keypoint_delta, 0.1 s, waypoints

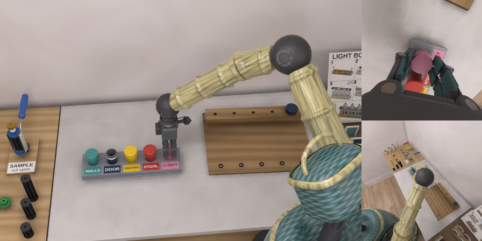R -49 1464 1159, 0 100 0, 8 0 -100, 48. Base. Camera 1551, 0 75 66, 100 0 0

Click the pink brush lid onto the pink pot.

R500500500499500517502499485 B501500500
